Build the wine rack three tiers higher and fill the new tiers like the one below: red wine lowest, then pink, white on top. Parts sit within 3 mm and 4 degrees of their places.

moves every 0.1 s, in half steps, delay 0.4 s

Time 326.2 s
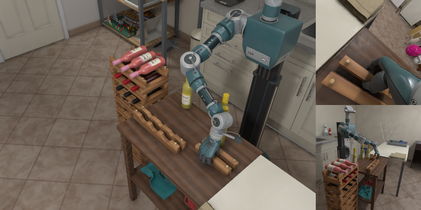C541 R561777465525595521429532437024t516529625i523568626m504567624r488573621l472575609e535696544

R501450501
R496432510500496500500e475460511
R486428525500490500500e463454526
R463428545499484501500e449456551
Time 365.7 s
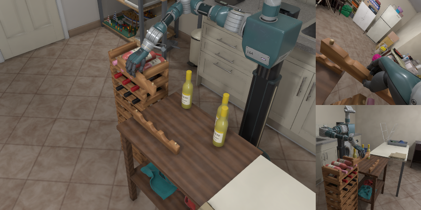C541 R465727571485598491426483435017t517532625i523565625m504564624r488570622l472572609e537668657

R468466595501498496500
R472482585501498496500
R478500568
R487520541
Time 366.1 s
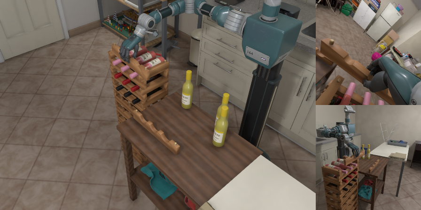C541 R457718592488599491426485435017t517532625i523565625m504563624r488570622l472572609e544672663

R497532517
R503522503
hold
hold
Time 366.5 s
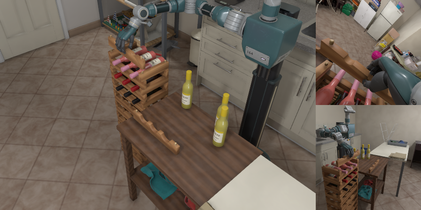C541 R451716609490599492426487434017t517532625i523565625m504563624r488570622l472572609e546673665

hold
hold
hold
hold
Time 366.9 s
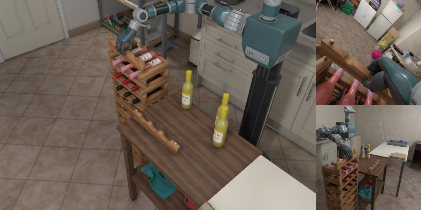C541 R450720610490599492426487434017t517532625i523565625m504563624r488570622l472572609e547673665

R504496499
hold
hold
R503502497504494499500
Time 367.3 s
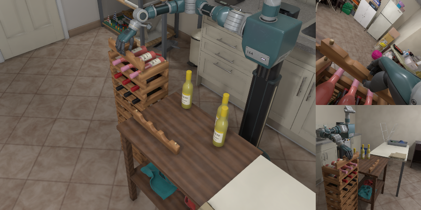C541 R450720610490599492426487434017t517532625i523565625m504563624r488570622l472572609e547673665

R501506496507490496500
R500504497506492497500
hold
hold
hold
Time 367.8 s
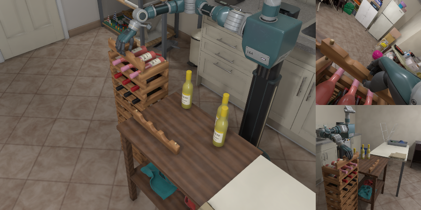C541 R450721610491599494428489431017t517532625i523565625m504563624r488570622l472572609e546673665

hold
R504496499
hold
hold
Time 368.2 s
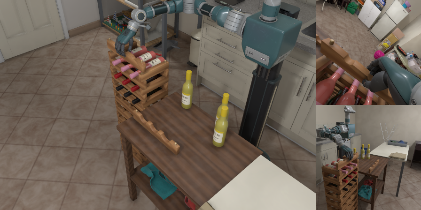C541 R450722610493600495430491429017t517532625i523565625m504563624r488570622l472572609e544672664

hold
R503500500
R503504500
R504506499
R504508499
R506508500
R504508501
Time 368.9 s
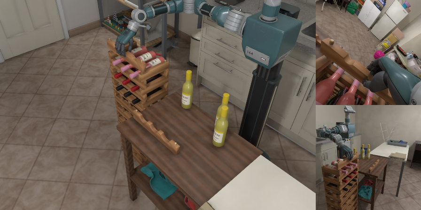C541 R450722610492600495430491430017t517532625i523565625m504563624r488570622l472572609e544672664

R504508501
R503510500
R503508500
R503504500
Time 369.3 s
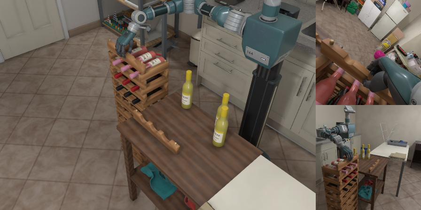C541 R450724610492600495430491430017t517532625i523565625m504563624r488570622l472572609e544672664

R504500499
hold
hold
hold
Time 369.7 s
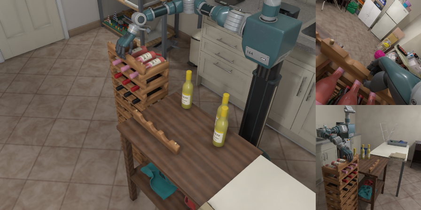C541 R450727610492600495430491430017t517532625i523565625m504563624r488570622l472572609e544672663

hold
R506502500t501514496i499493498m500494498
Rt500503499i500498499m500499499
Rt500499500i500501500m500501500r500501500l500501500
Rt500499500i500501500m500501500r500502500l500502500
R503500500t500498500i500502500m500502500r500503500l500503500
Rt500498500i500502500m500502500r500503500l500503500
Rt499492499i500506500m500506500r500505500l500505500
Rt499493500i499504501m500505501r500503500l500502500
Rt499495500i499502500m501503501r500499500l501500500
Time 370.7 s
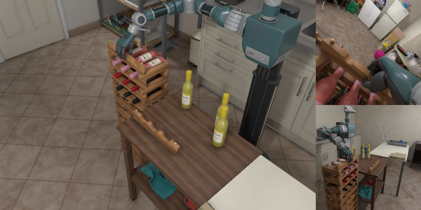C541 R450727610492600495430491430020t517531625i523566625m503565624r488571622l472573609e544672663

Rr500497500l500497500
Rt499500500i499499500r500496500l500496500
hold
hold
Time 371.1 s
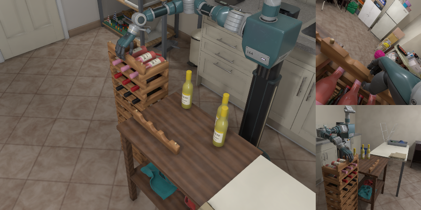C541 R450727610492600495430491430031t516524624i522571625m503570624r488576622l472577609e544672663

R504478499
R504456499
R506440492
R506436483
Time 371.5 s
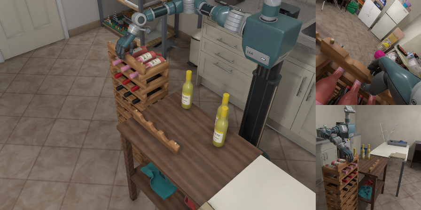C541 R450727610492600495430491430033t515523625i521571625m504571625r488572622l472574609e544672663

R508440460501500499500
R513452436503500500500
R520476415504500501500
R524502402503502500500
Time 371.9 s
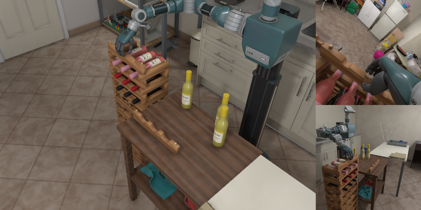C541 R450720610492600495430491430033t515523625i521571625m504571625r488572622l472573609e545672664

R525522398503502500500
R525534401504502501500
R528542404504502501500
R529546408503502500500
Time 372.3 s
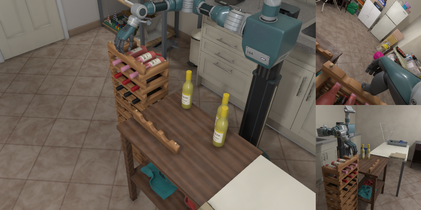C541 R452710597492600497430492429033t515523625i521570625m504571625r488572622l472573609e541669661

R531548409503502500500
R532548408e460476444
R535548408501500499500e459474439
R537546412501502499500
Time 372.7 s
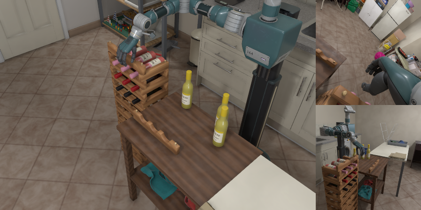C541 R457717576492600500428495430033t515523625i521571625m504571625r488572622l472573609e533666654

R542550415
R545550415500502497500
R548550418
R551550421499502499500e472508427
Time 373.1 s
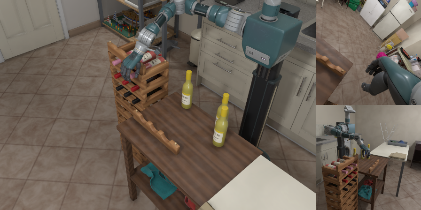C541 R463728556493600502428496431033t515523625i521570625m504571625r488572622l472573609e525662642

R555548422497502497500
R558550425497502497500
R558554428499502496500
R555554431497502494500
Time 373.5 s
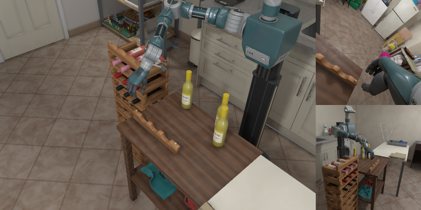C541 R472739537495600503427499432033t515523625i521570625m504571625r488572622l472573609e517663628

R548554438e491532432
R541554450497502497500e496530442
R527546470
R514538489
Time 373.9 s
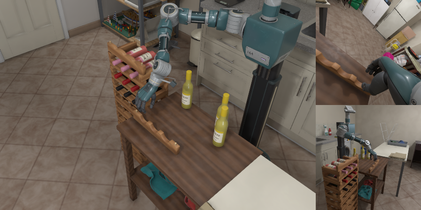C541 R484751521498600502426500433033t515523625i521570625m504571625r488572622l472573609e512668612

R504522499
hold
hold
hold
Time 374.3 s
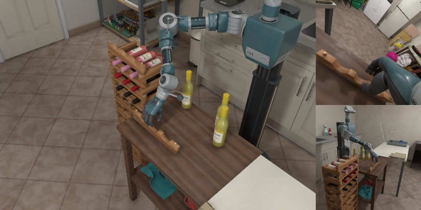C541 R492762510501600500425501434033t515523625i521570625m504571625r488572622l472573609e511674600

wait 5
R500504500
R501510499
R501514499
R503518500
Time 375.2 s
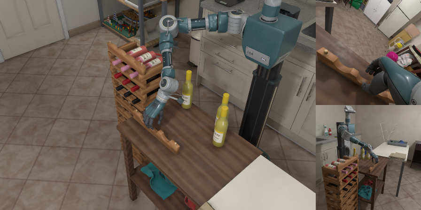C541 R492765510501600500425501434033t515523625i521570625m504571625r488572622l472573609e511676599

R503528500
R503538500
R503540500
R504536501
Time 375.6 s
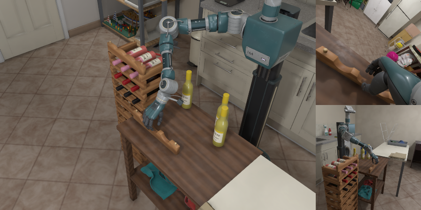C541 R492768510501600500425501434033t515523625i521570625m504571625r488572622l472573609e511677599

R503526500e503516489
R503518500e501508490
R503512500
R503508500
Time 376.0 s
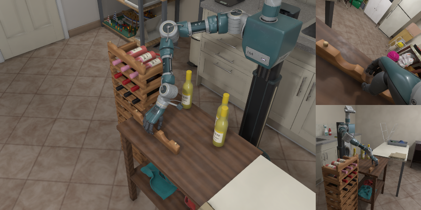C541 R492776510501600500425501434033t515523625i521570625m504571625r488572622l472573609e512682597

hold
R503500500
hold
hold
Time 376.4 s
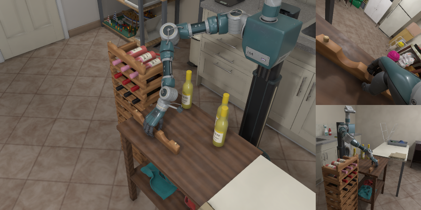C541 R492780510501600500425501434033t515523625i521570625m504571625r488572622l472573609e512684595

hold
Rt500510501i501495501m499495501
Rt502519497i501490498m500490497
Rt503520496i501490498
Rt503522493i500490497m500491496
Rt502522492i500490497m500491496
hold
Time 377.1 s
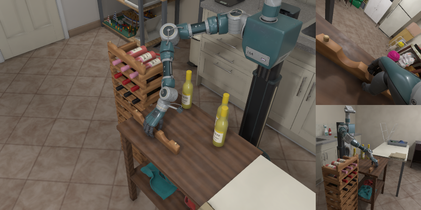C541 R492780510501600500425501434030t515525625i521570626m504570625r488572622l472573609e512685595

hold
hold
hold
R503474500
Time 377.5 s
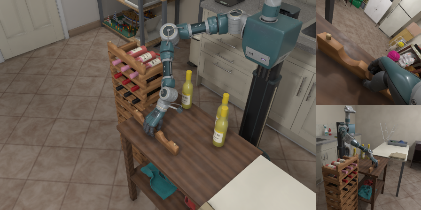C541 R492780510501600500425501434017t517533625i523565625m504565624r488572622l472573609e512685595

R503448503
R501430513
R501420527e494446540
R500408540
R502400547
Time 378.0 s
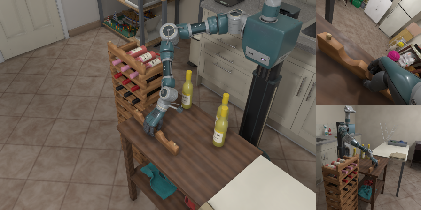C541 R492779510501600500425501434017t517534624i523566625m504565624r488572622l472573609e512684596

R502398552
R502398552
R500400554e521454575
R499402558501500499500e526460573
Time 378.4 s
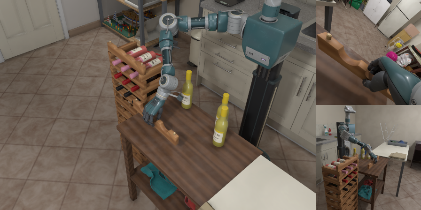C541 R492762515500600500425500434017t517534624i523566625m504565624r488572622l472573609e511673605

R499402564
R497404565501498499500
R497412571
R495416576
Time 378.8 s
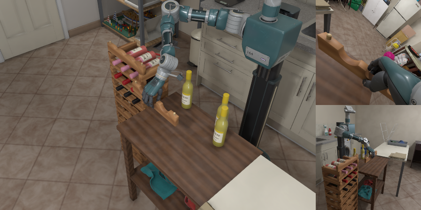C541 R491740526500600500425500434017t517534624i523566625m504565624r488572622l472573609e515664622

R493426583501500499500
R490436592503500497500
R488458600503498497500
R486480608503498497500
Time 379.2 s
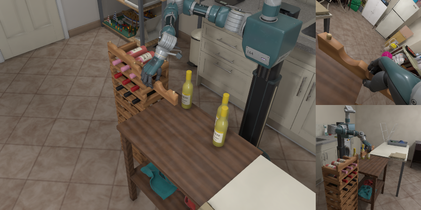C541 R490720541501600500425501433017t517534624i523566625m504565624r488572622l472573609e523660639

R485502609503498497500
R483518608e562548548
R483528608503498497500e562548545
R486528608e561546538
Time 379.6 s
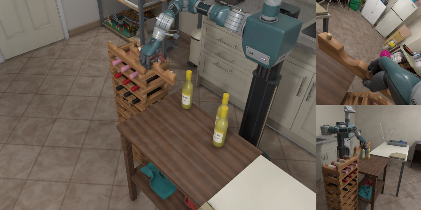C541 R488707561502600501426502433017t517534624i523566625m504565624r488572622l472573609e534665655

R490524609e564538535
R495520610e564538530
R497520610500498503500e565538525
R500520610e559534520
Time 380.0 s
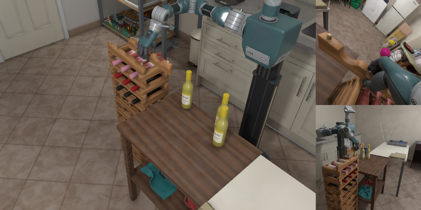C541 R484710585504600502427504432017t517534624i523566625m504565624r488572622l472573609e548675666

R502516612499500504500e559532517
R503514607499500504500e552528513
R504516595499500504500e541524507
R502520578499500504500
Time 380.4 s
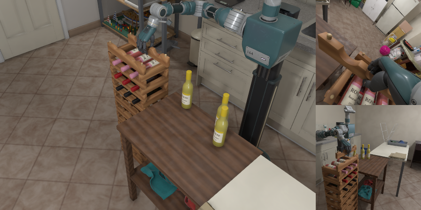C541 R482716609504600502427504431017t517534624i523566625m504565624r488572622l472573609e562683672

R500526548
R499528521501500501500
R500518503
R501504499
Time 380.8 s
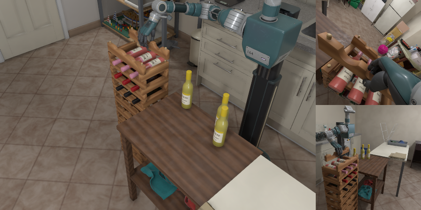C541 R482720632500600501427501431017t517534624i523566625m504565624r488572622l472573609e573689675

hold
R501498499
hold
hold
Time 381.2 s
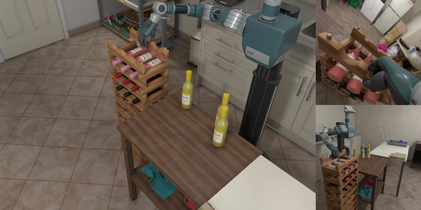C541 R482725639499600500427500431017t517534624i523566625m504565624r488572622l472573609e576691675

hold
hold
hold
R501498496
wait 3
R501500499
R501504499
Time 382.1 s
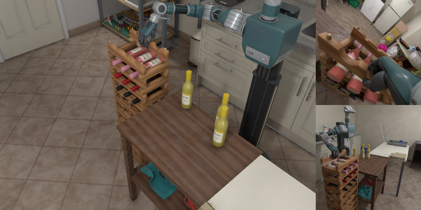C541 R482725639499600501427500431017t517534624i523566625m504565624r488572622l472573609e576691675

R501508499497500500500
R501510499
R501510499
R503508497
R503508497
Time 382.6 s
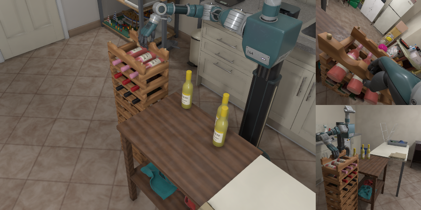C541 R481726639499600500427500431017t517534624i523566625m504565624r488572622l472573609e576691675

R501510499
R503510500
R503508500
R503508497
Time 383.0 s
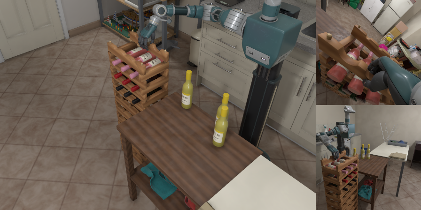C541 R481728639499600499427499431017t517534624i523566625m504565624r488572622l472573609e577692675

R503506497
R501502499e497508497
R501500499
hold
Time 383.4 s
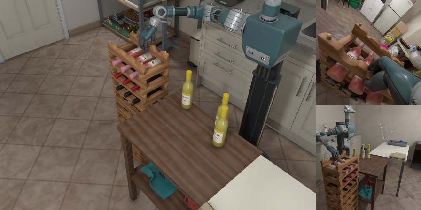C541 R481731639499600499427499431017t517534624i523566625m504565624r488572622l472573609e577692675

hold
hold
Rt501514495i499493498m500494497
Rt500503499i500498499m500499499
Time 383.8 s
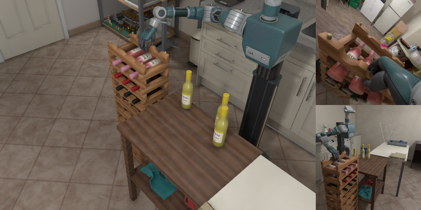C541 R482732639499600499427499431018t517533624i523566625m503565624r488572622l472573609e577693675

Rt500499500i500501500m500501500r500501500l500501500
R501500499t500499500i500501500m500501500r500502500l500502500
Rt500498500i500502500m500502500r500503500l500503500
Rt500498500i500502500m500502500r500503500l500503500
Rt499492500i500505500m500506501r500505500l500505500
Ri499504500m500505501r500502500l500502500
Rt499494500i498501500m500502501r500499500l500499500
R501492499t499495500i498501500m501502501r500499500l501500500
R501470499t499491500i499506500m501507500r500506500l500506500
R506446494t500487500i500512500m500513500r500512500l500512500
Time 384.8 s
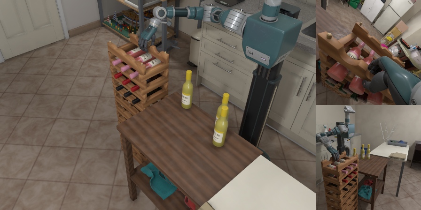C541 R482732639499600499427499431025t517529625i523570625m503569624r488576622l472577609e577693675

R511432483499496499500t500484500i500516500m500516500r500516500l500514498
R521430467496492496500t500486500i500513500m500512500r500512500l500510498e484490499
R537438443494486494500r500505500l500503499e486496497
R548450424491482492500e486496497
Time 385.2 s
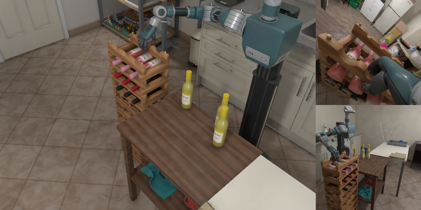C541 R481729639499600499427499431038t515520625i521573625m504574625r488577622l473579609e577692675

R555466411491478489500t500499500r500499500e486496497
R558478408491476489500e484496496
R558486408491476489500e482494496
R559492407490478487500e482494496
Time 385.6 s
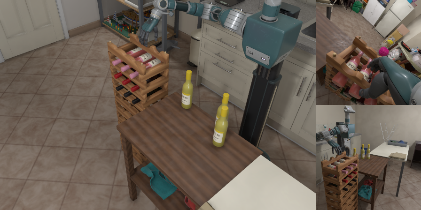C541 R486715632501600497431498427072t515503625i521590625m504590625r487593622l472593608e575690675

R558496405491478486500e475492494
R558498405491476486500e470490493
R558500405493476487500e466486492
R558500405493476487500e459482487
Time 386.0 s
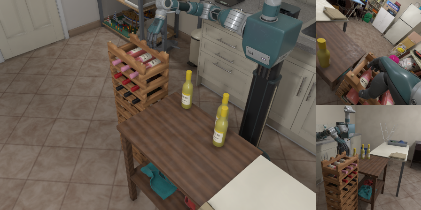C541 R498710613510599492445499417073t515502625i521590625m504591625r487592622l472593608e572689675

R558500405494476486500
R558500405494478486500
R561500405496478484500
R561500405496476484500
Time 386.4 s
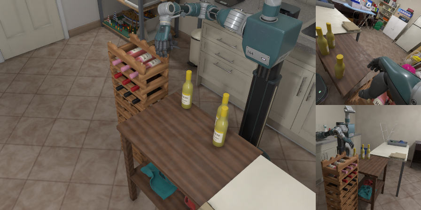C541 R511709592522597489460499408073t515502625i521590625m504591625r487592622l472593608e566686673

R558502405497476486500
R556502404497478486500
R558502405497478486500
R559502404497476486500
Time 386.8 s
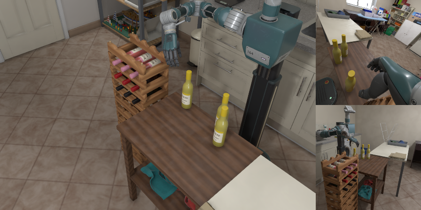C541 R524709572534594491477499403073t515502625i521591625m504591625r487592622l472593608e553679669

R559500404499476484500e423442398
R558500402500476486500e429448387
R558502402500478486500e439462380
R559502404500478486500e449478376
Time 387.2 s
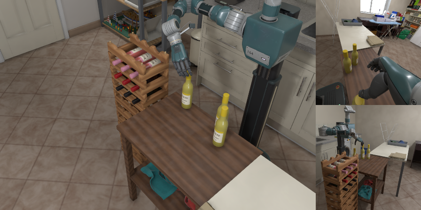C541 R537710551545589497494499400073t515502625i521591625m504591625r487592622l472593608e535666656

R559502404501476484500
R559502404503476486500e466516370
R559502404503478486500e476542371
R558502408504478487500e486550381
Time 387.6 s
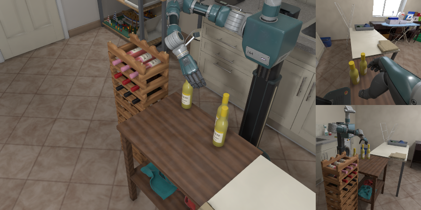C541 R549710531555583507513500401073t515502625i521591625m504591625r487592622l472593608e519655631

R552502419503480489500e497550390
R544504433503484492500e504544411
R530510459501490493500e506534443
R517514477501496496500e503526469
